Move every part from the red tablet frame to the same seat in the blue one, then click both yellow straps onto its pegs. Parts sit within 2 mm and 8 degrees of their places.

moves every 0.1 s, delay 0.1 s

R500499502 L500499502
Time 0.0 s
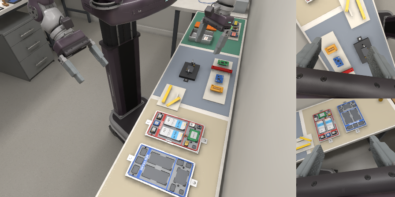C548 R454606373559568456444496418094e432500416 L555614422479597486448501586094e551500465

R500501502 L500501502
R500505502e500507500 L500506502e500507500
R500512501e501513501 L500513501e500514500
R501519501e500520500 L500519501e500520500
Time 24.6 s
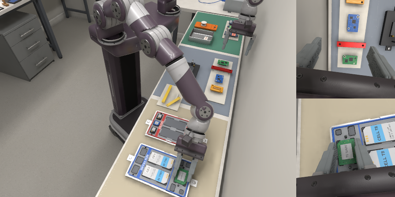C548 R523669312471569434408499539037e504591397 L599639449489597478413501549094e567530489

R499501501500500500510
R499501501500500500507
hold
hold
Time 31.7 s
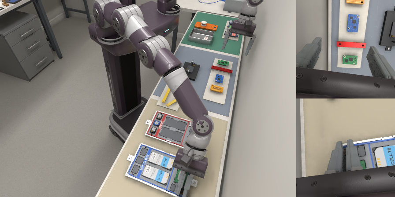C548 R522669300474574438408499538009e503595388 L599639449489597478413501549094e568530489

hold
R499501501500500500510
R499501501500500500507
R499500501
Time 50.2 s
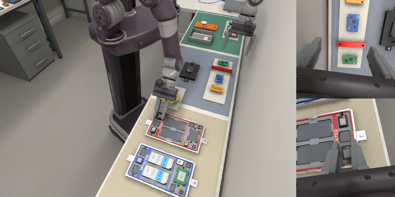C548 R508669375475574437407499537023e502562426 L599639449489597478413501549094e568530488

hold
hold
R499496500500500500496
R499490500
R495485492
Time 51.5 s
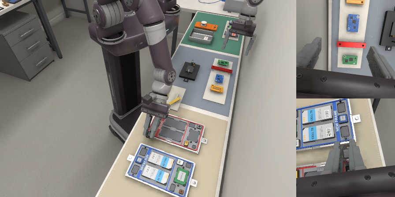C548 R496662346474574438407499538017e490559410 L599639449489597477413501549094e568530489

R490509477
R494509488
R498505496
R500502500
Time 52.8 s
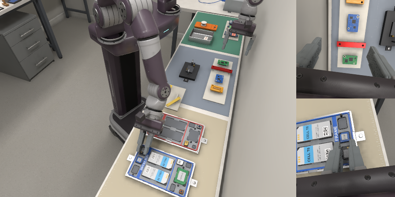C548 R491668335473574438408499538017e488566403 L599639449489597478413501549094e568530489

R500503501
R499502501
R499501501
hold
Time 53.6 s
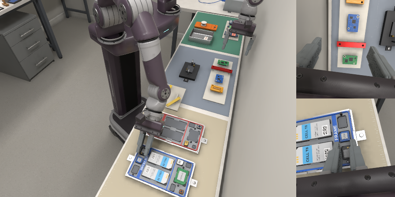C548 R491669335473574438408499538027e488567403 L599639449489597478413501549094e568530488

hold
R499497500
R499492500
R502485506
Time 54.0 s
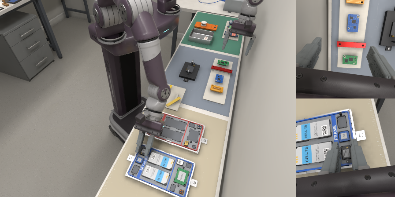C548 R491668335473574438408499538024e488566403 L599639449489597478413501549094e568530488

R506481516
R510483528499499500500
R515489538
R516497543499500500500
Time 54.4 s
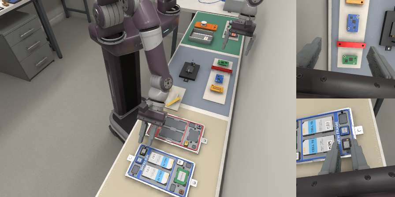C548 R494662343474573437407499537024e489561407 L599639449489597478413501549094e568530489

R515502540
R511506530499500501500
R508509520
R504510512
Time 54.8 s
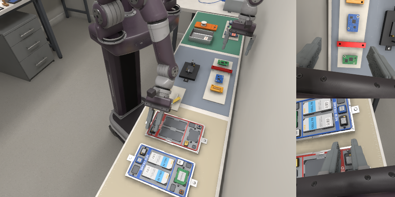C548 R501664358473572435407499537024e495560417 L599639449489597478413501549094e568530488

R501506505
hold
hold
hold
R499502501500501500500
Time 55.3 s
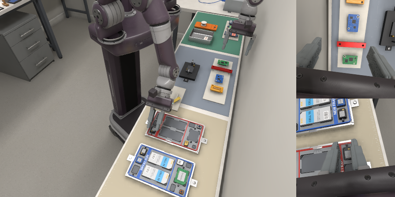C548 R501665359473572436407499537024e495561417 L599639449489597478413501549094e568530488

R498505501
R498506501
R499505501
R499504501
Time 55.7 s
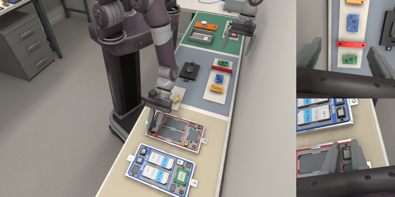C548 R501667359473572436408499538024e496563417 L599639449489597478413501549094e568530488

R499503501
hold
hold
hold
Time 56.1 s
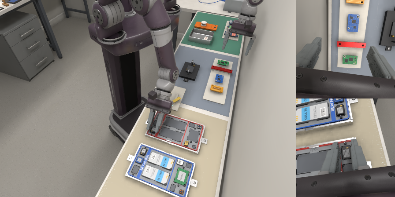C548 R501669359473572436408499538024e496564416 L599639449489597478413501549094e568530488

R499500500500500499490
hold
R498500501
hold
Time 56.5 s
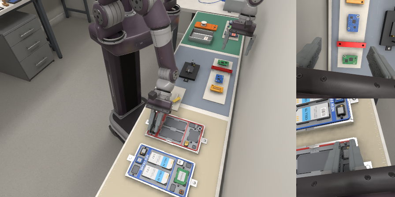C548 R501669359473572436408500538017e496564416 L599639449489597478413501549094e568530488

R499496501500500500496
R499491501
R496486492
R491483478
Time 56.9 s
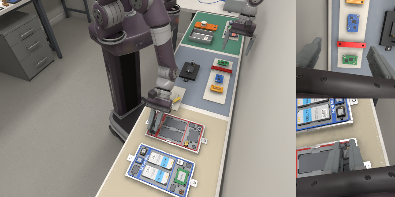C548 R501667359474572436408500538017e496563417 L599639449489597478413501549094e568530488

R485486464
R481491454
R479496449
R479498448
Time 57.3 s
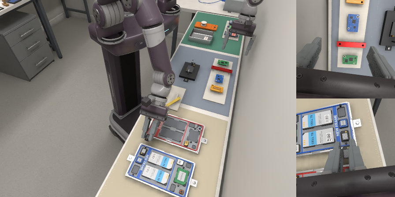C548 R493662340473572436408499538017e489561408 L599639449489597477413501549094e568530488

R480500451
R482502456
R485505465
R490509476
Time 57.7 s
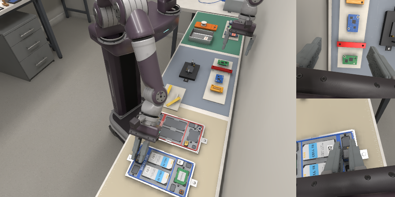C548 R486663324473572437408499539017e485565399 L599639449489597477413501549094e568530489

R495508488
R499505496
hold
hold
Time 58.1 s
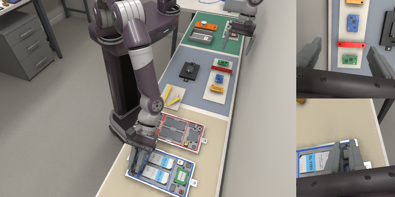C548 R484666319473572436408499538017e483569395 L599639449489597478413501549094e568530489

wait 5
R500499502
hold
hold
hold
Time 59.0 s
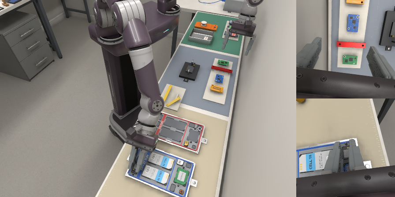C548 R484666319473572436408500538017e483569395 L599639449489597478413501549094e568530489

R499502500
R499505500
R499505500
R499503500
R499502501
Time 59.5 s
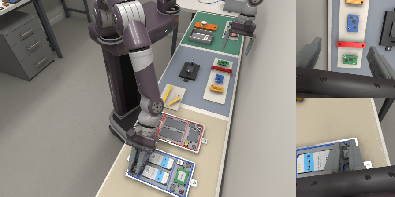C548 R484668319473572436408500538017e484571394 L599639449489597478413501549094e568530489

R499502501
hold
hold
hold
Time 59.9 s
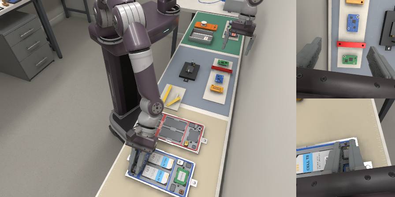C548 R484669319473572436408500538017e484572394 L599639449489597478413501549094e568530489

R500501501500499500510
R500501501500499500507
R499500501500500500500
hold
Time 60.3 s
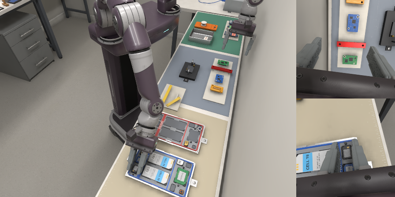C548 R484669319473572436407499538024e484572395 L599639449489597478413501549094e568530488

R499496501
R499490501
R506484505
R518481513
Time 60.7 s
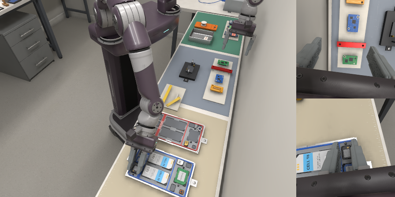C548 R484668319473572436407499538024e483571395 L599639449489597478413501549094e568530489

R530484522
R539490529
R544496532499500500500
R545499533
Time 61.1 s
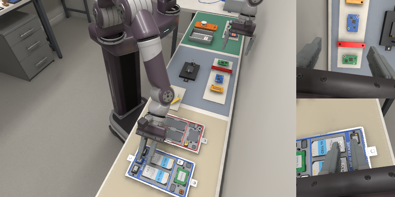C548 R495662326473572435407500538024e490565400 L599639449489597478413501549094e568530489

R545500533
R545500534500500501500
R545500533
R545500533
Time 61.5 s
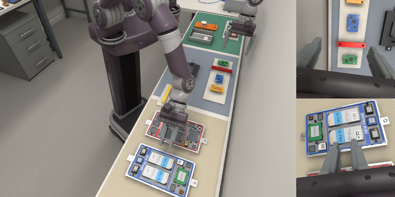C548 R514661339473571435407499538024e501565408 L599639449489597478413501549094e568530488

R546500533
R546500533499500500500
R543501531
R538503528
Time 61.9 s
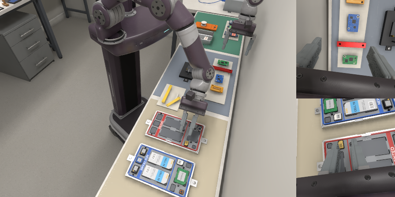C548 R534662352472570434407499538024e513568416 L599639449489597478413501549094e568530489

R530505522
R520508515
R510508508
R503506503
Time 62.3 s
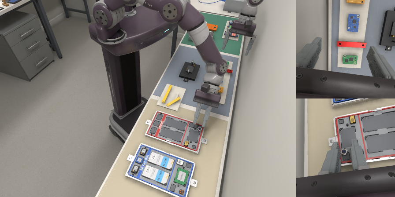C548 R548664362472570434408499538024e521575423 L599639450489597478413501549094e568530489

R500502500
hold
R499499500
hold
hold
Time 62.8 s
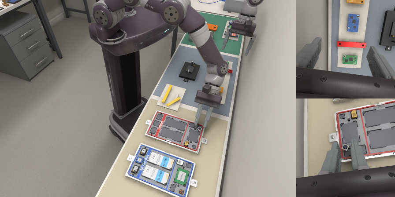C548 R548666362472570434407499538024e521576423 L599639449489597478413501549094e568530489

hold
hold
R498499500
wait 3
R499496498502493499500
R500494497504486498500
R499493498505483497500
R499495499505482497500
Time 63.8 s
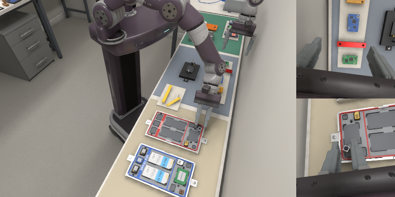C548 R548664361482572434403500526024e517570422 L599639449489597478413501549094e568530489

R499496498505482497500
R500498498505483497500
R500498498506483497500
R500499498506483497500
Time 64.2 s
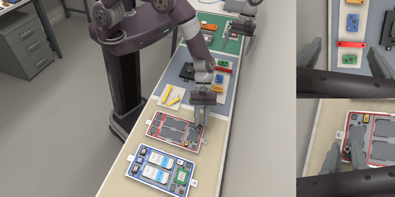C548 R549663361501578437400503501024e510563420 L599639449489597478413501549094e568530489

R500499498505482497500
R501500499505483497500
R500500499505483497500
R500501499505483497500
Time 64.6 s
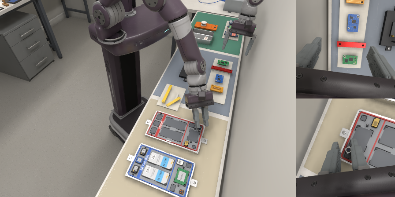C548 R549663360517581444402507480024e505561418 L599639449489597478413501549094e568530489

R500501499506482497500
R501502499506482496500
R500503499505483496500
R500503499504484497500
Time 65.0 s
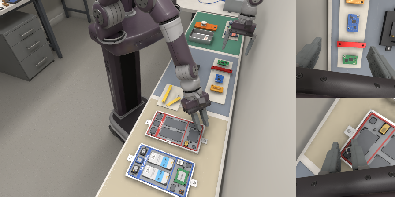C548 R550665359535584460412515454024e497562413 L599639449489597478413501549094e568530489

R500503500503490498500
R500502500502496499500
hold
R499500501
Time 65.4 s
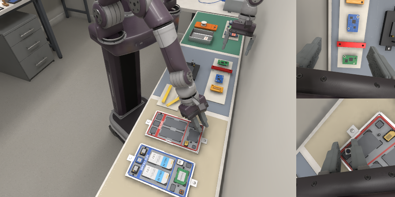C548 R550666359542585468419518444024e495564411 L599639449489597478413501549094e568530489

R499499501
hold
hold
hold
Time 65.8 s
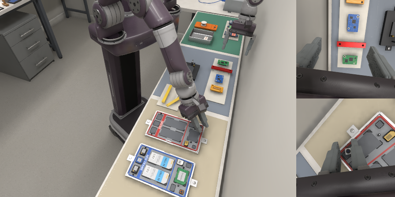C548 R550666359542585467419518444024e495564411 L599639449489597478413501549094e568530489

R499499500503501497496
R499499500506502494500
R498499500507502492500
R499498499507502492500
R499501500
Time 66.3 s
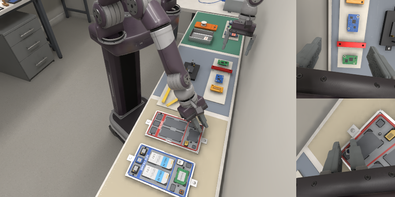C548 R550666359548584473420529448020e492566410 L599639449489597478413501549094e568530489

R499505500
R499506501
R499505501
R499504501
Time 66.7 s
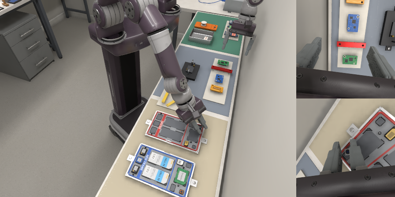C548 R550668359550583475420533450020e492568410 L599639449489597478413501549094e568530489

R499503501
hold
hold
R500500501501500500490
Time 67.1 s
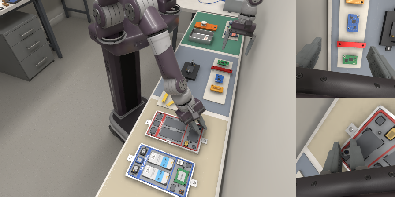C548 R549669359550583475420533449020e492569410 L599639449489597478413501549094e568530488

hold
hold
R499500501
R499497501
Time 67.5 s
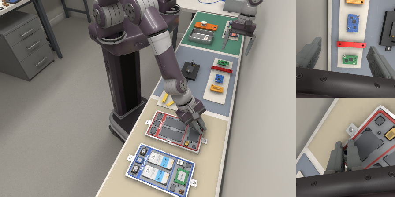C548 R550669359550583475420533450011e492569409 L599639449489597478413501549094e568530488

R499492501
R498485498498503500500
R496481495495509500500
R494481491492513500500
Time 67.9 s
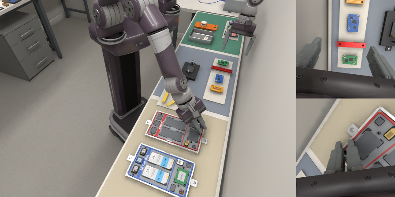C548 R549666358549583474419532451011e492566410 L599639449489597478413501549094e568530489

R491484486491515501500
R489488482492516502500
R489491479492516503500
R489494478492516503500
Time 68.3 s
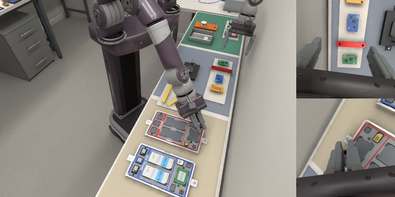C548 R546660353541579455410527465011e490564416 L599639450489597478413501549094e568530488

R488496477493517504500
R488498476494517505500
R487499475495517505500
R487499474496517506500
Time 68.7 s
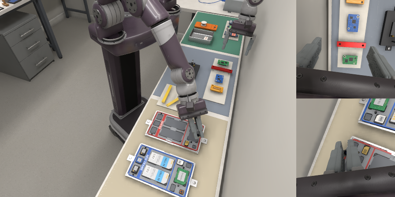C548 R541658343524576440403519485011e493566415 L599639449489597478413501549094e568530489

R487499474498517506500
R487501474499517506500
R486503474500517506500
R487506475502516506500
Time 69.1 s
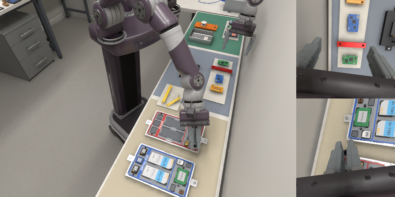C548 R536658332503575434401511508011e500568408 L599639449489597477413501549094e568530489

R488511476504516506500
R491514481504515505500
R494516489503513504500
R497513496502508502500
